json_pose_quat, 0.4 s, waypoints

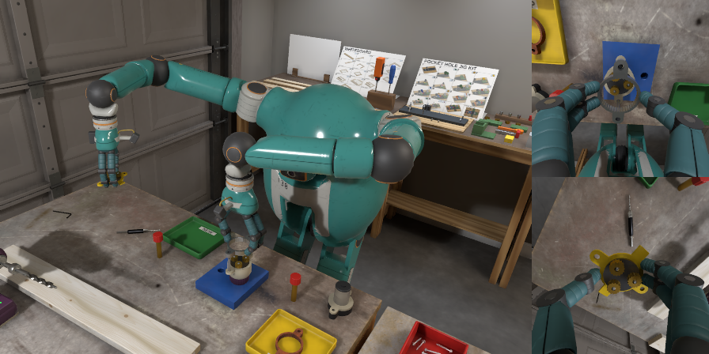R 463 -410 171, 0 1 -100, 75 66 1, 50, tips 0 -34 145, 12 33 147, -12 34 146. L 455 26 137, 1 1 -100, -1 -100 -1, 50, tips 0 34 145, 12 -34 147, -12 -34 146. Base. Camera 1101 511 721, -75 -48 -45, -56 83 4
{"right": {"position": [0.463, -0.410, 0.171], "rotation": [0.000, -0.410, -0.912, -0.004], "gripper": 0.050, "thumb": [0.000, -0.034, 0.145], "index": [0.012, 0.033, 0.147], "middle": [-0.012, 0.034, 0.146]}, "left": {"position": [0.455, 0.026, 0.137], "rotation": [0.006, -1.000, 0.005, -0.005], "gripper": 0.050, "thumb": [0.000, 0.034, 0.145], "index": [0.012, -0.034, 0.147], "middle": [-0.012, -0.034, 0.146]}, "base": [0.000, 0.000, 0.000]}

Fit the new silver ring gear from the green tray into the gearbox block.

{"right": {"gripper": 0.035, "thumb": [0.000, -0.026, 0.144], "index": [0.012, 0.026, 0.145], "middle": [-0.012, 0.027, 0.145]}, "left": {"position": [0.454, 0.026, 0.131], "gripper": 0.036, "thumb": [0.000, 0.018, 0.141], "index": [0.012, -0.021, 0.144], "middle": [-0.012, -0.021, 0.144]}}
